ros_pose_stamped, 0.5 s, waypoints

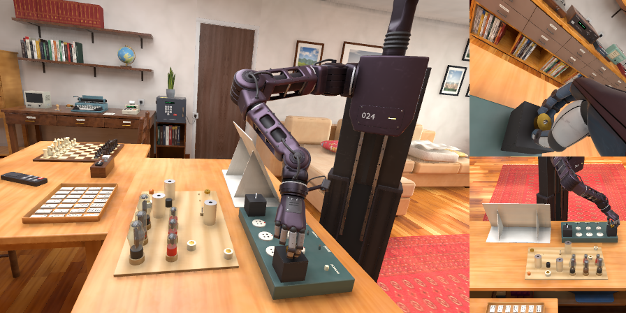R 498 -127 910, 0 0 -100, 95 32 0, 21, tips 13 20 104, 20 52 105, 5 55 105, -8 34 55, -18 33 50. Base. Camera 1006 -31 1259, -85 -44 -28, -48 87 8
pose: {position: {x: 0.4980, y: -0.1269, z: 0.9097}, orientation: {x: -0.583, y: -0.812, z: -0.001, w: 0.001}}
gripper: {position: 0.0210}
thumb: {thumb_x: 0.0129, thumb_y: 0.0198, thumb_z: 0.1041}
index: {index_x: 0.0203, index_y: 0.0515, index_z: 0.1054}
middle: {middle_x: 0.0053, middle_y: 0.0553, middle_z: 0.1054}
ring: {ring_x: -0.0081, ring_y: 0.0339, ring_z: 0.0554}
little: {little_x: -0.0180, little_y: 0.0327, little_z: 0.0502}
base: {forward: 0.0000, left: 0.0000, turn_left: 0.000}

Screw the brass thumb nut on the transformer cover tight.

pose: {position: {x: 0.4976, y: -0.1259, z: 0.9091}, orientation: {x: -0.745, y: -0.667, z: -0.001, w: 0.002}}
gripper: {position: 0.0012}
thumb: {thumb_x: 0.0151, thumb_y: 0.0428, thumb_z: 0.0971}
index: {index_x: 0.0182, index_y: 0.0412, index_z: 0.1016}
middle: {middle_x: 0.0046, middle_y: 0.0420, middle_z: 0.1002}
ring: {ring_x: -0.0081, ring_y: 0.0339, ring_z: 0.0524}
little: {little_x: -0.0169, little_y: 0.0327, little_z: 0.0477}
